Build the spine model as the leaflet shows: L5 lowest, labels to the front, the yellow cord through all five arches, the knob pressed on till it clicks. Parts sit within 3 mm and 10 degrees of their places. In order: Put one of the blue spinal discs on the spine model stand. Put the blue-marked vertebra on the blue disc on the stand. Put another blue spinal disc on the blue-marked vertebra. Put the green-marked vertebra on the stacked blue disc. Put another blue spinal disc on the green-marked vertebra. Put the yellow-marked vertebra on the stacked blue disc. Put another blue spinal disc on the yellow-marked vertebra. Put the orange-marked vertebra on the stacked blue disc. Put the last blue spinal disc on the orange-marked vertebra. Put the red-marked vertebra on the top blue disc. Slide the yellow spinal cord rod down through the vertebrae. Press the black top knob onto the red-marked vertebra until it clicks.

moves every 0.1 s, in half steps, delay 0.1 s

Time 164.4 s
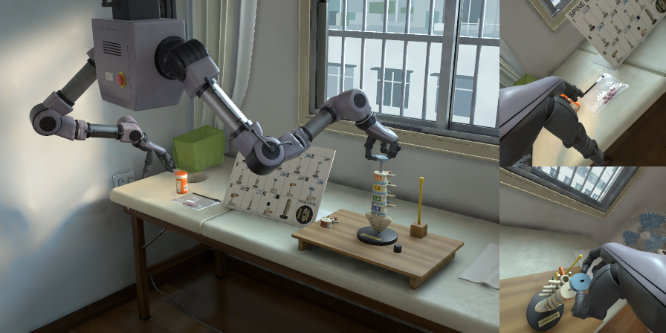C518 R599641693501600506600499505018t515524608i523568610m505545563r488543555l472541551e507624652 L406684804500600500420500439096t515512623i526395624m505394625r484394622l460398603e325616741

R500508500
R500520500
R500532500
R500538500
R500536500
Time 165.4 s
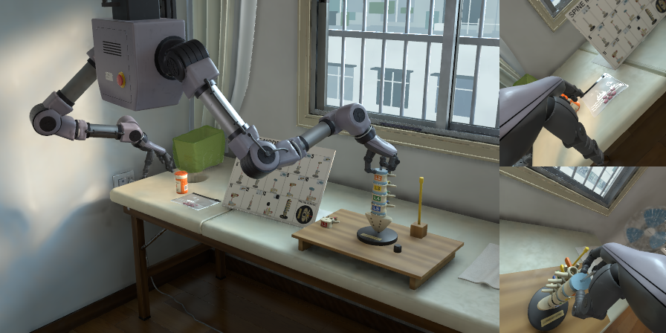C518 R599652693501600506600499505018t515524608i523568610m505545563r488543555l472541551e504627653 L406684804500600500420500439096t515512623i526395624m505394625r484394622l460398603e325616741

hold
Rt501502499i500497499
Rt500499500i500499500
Ri500501500
Rt500499500
Rt500499500i500501500
Rt500498500i500501500
Rt500495500i501506500m500500501
Rt500493501i501508500m500499505r500498504l500498504
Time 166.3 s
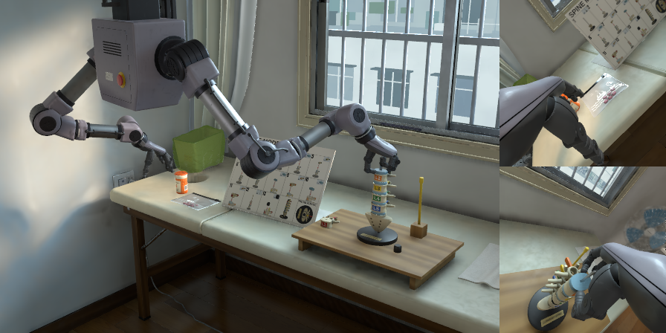C518 R599652693501600506600499505022t515521608i523570610m505545563r488543555l472541551e504627653 L406684804500600500420500439096t515512623i526395624m505394625r484394622l460398603e325616741

Rt500496500m500500506r500499505l500499504
Ri500502499m500500506r500499505l500499504
Rm500500506r500499505l500499504
Rm500499505r500499505l500499504
R500498498r500499504l500499503
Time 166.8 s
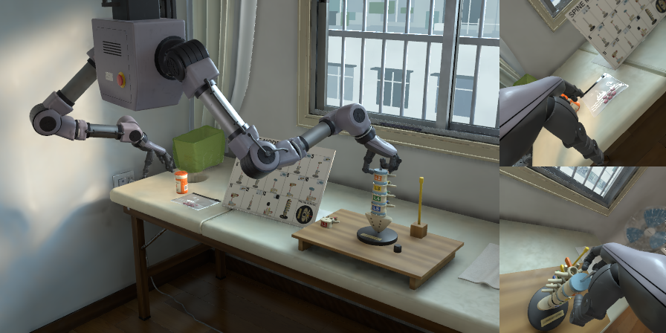C518 R599652693501600506600499505030t515516608i524577610m505544572r489541563l473538557e504627653 L406684804500600500420500439096t515512623i526395624m505394625r484394622l460398603e325616741

R501494492
R502490480
R503486468
R505484459
R505484457
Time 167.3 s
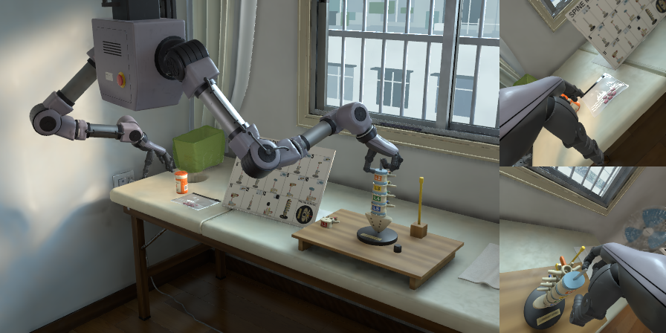C518 R600650688501600506600499505029t515516608i524577610m505543574r489540566l473538559e505623645 L406684804500600500420500439096t515512623i526395624m505394625r484394622l460398603e325616742

R505486459
R503488462
R502492474
hold
hold
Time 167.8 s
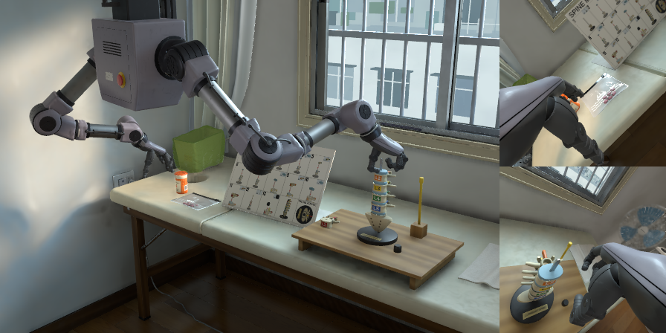C518 R601647679501600506600499505029t515516608i524577610m505543574r489540566l473538559e505617635 L406684804500600500420500439096t515512623i526395624m505394625r484394622l460398603e325616742

R500500500
hold
Rt500500501i500501502m500500501
Rt500496508i500507510m500501512
Rt500487514i501518515m500515535
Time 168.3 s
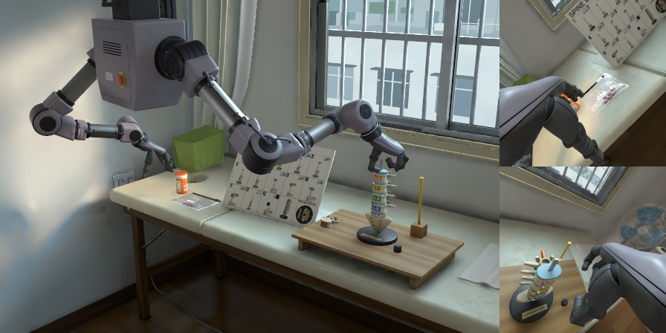C518 R601647679501600506600499505030t515516609i524578611m505543575r489540566l473538559e505617635 L406684804500600500420500439096t515512623i526395624m505394625r484394622l460398603e325616741

Rt500477513i502522511m500537546
Rt500478506i501516504m500557535
Rm500546515
Rt500494499i500504499m500527502
hold
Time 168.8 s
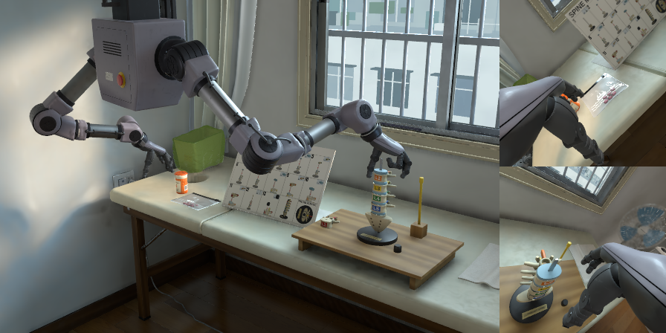C518 R601647679501600506600499505095t515490623i526603625m505597626r489540566l473538559e505617635 L406684804500600500420500439096t515512623i526395624m505394625r484394622l460398603e325616741

hold
Ri500501500
R498502500t500502501i499495502m500499500
R484518505500502500500t500505501i499490501m500495499
R467536513502506500500t500508502i499488501m500492500
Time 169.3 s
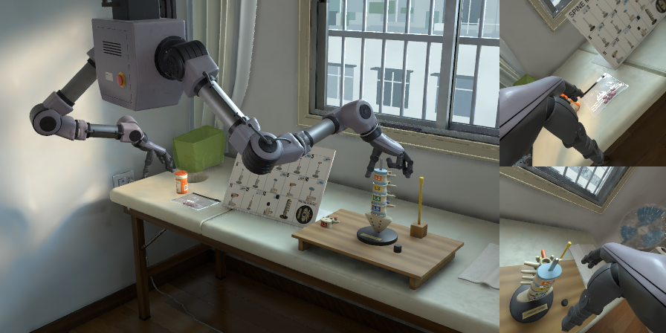C518 R600647679501600506600499505096t515489623i526602625m505605626r489540566l473538559e505617635 L406684804500600500420500439096t515512623i526395624m505394625r484394622l460398603e325616741

R449554512508514497500t500509501i499489500m500490500
R437566509512524497500t500510500i499490500m500490500
R431570514514528497500t500510500i499490500m500490500
R430566524514530497500t500510500i500497500m500490500
R431564536514532497500t500504500i500497500m500495500
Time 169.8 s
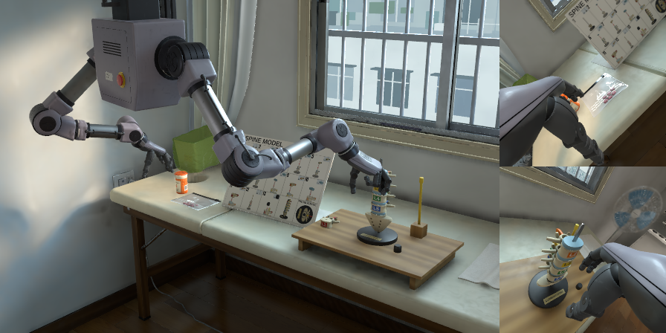C518 R583664684506599515598496483066t515505625i524584626m505588625r489540566l473538559e487629635 L406684804500600500421500439096t515512623i526395624m505394625r484394622l460398603e325616741

R434558547514532497500t500503500m500495500
R437554559514532497500t500503500m500496500
R439550567512530497500m500497500
R444548573512528497500t500501500i500499500
R450548572512528495500t501512499i500493499m500494499r500500499l500500499
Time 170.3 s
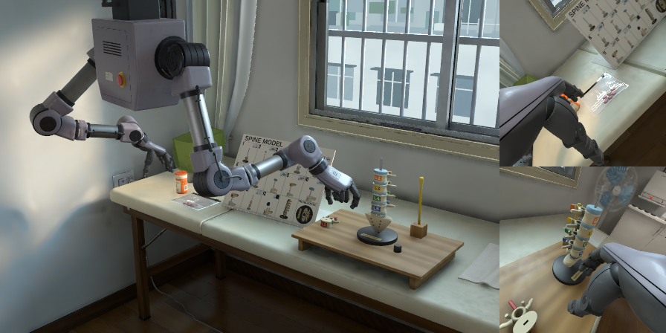C518 R568677698514596523590497457058t515510625i524582626m505583625r489540566l473538559e470642653 L406684804500600500421500439096t515512623i526395624m505394625r484394622l460398603e325616741

R455546568512526495500t500501500i500500499m500499500r500500501l500500501
R463542561510524497500t500499500i500502500m500501500l500500501
R472540548510520497500
R481536534508514497500
R487530517504508500500
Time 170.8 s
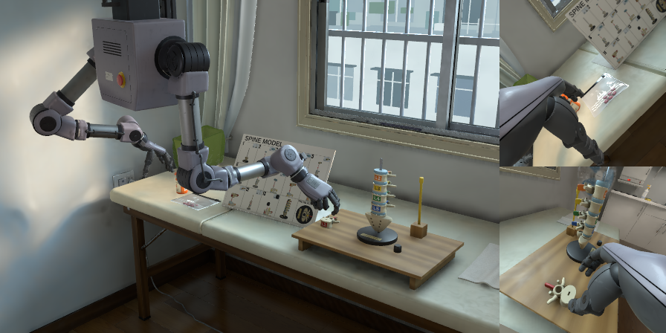C518 R558690715524593529578499437056t515511625i524582625m505582625r489540566l473538560e455646678 L406684804500600500421500439096t515512623i526395624m505394625r484394622l460398603e325616741

R493520509
R496510504
hold
hold
hold
hold
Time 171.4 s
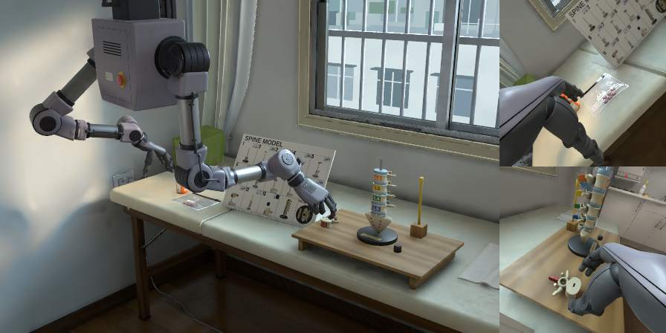C518 R557693716524593529577500436056t515511625i524582625m505582625r489540566l473538560e454646679 L406684804500600500420500439096t515512623i526395624m505394625r484394622l460398603e325616741

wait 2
R510506501500502500500
R518512505
R519520507500504500500
R510526505
R504530502
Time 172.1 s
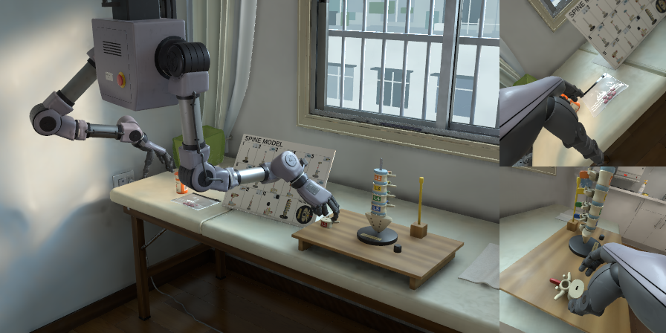C518 R560695717524593529576500435056t515511625i524582625m505582625r489540566l473538560e457646680 L406684804500600500420500439096t515512623i526395624m505394625r484394622l460398603e325616741

R502526500
R502518500
R500512500
hold
hold
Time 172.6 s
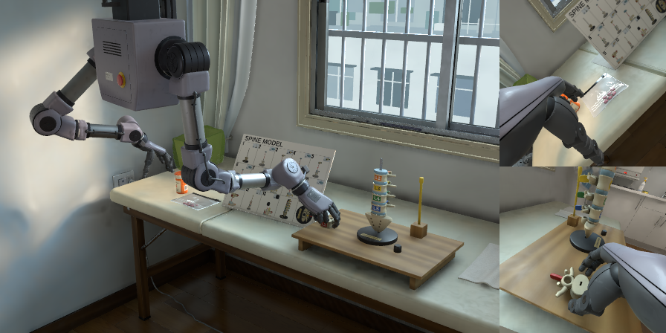C518 R560701717524593528576500435056t515511625i524582625m505582625r489540566l473538560e458646681 L406684804500600500420500439096t515512623i526395624m505394625r484394622l460398603e325616741

R500500500
hold
Rt500502500i500498500m500499500
Rt500505500i500495500m500495500
hold
Rt500504500i500495500m500495500
Rt500504500i500495500m500495500
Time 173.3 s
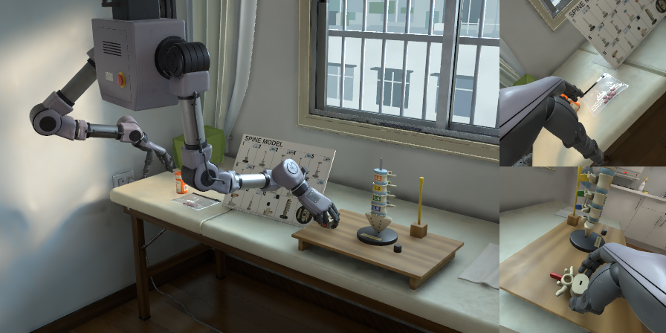C518 R560702717524593528576500435046t515516625i523577625m505577625r489540566l473538560e458646681 L406684804500600500420500439096t515512623i526395624m505394625r484394622l460398603e325616741

Rt500504500i500495500m500495500
Rt500504500i500495500m500495500
Rt500505500i500495500m500495500
Rt500505500i500495500m500495500
Rt500503500i500499500m500499500
Rt500507498i500498499m500498499r500500498l500500499
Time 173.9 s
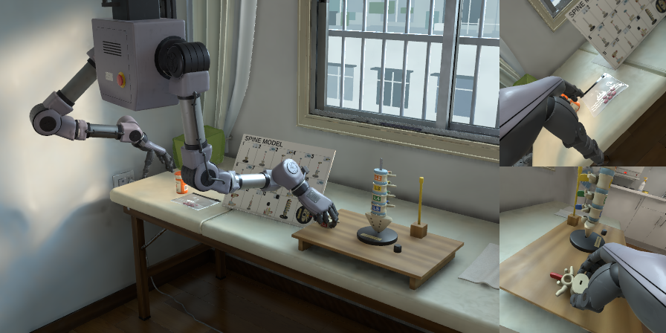C518 R560701717524593528576500435036t515520625i523571626m505570626r489540566l473538560e458646681 L406684804500600500420500439096t515512623i526395624m505394625r484394622l460398603e325616741

Rt501512497i500496498m500497498r500500497l500500497
Rt501511498i500495499r500500497
Ri499494499m500494498r500500497l500500498
Rm500494499r500500497l500500498
Rr500500497l500500498
hold
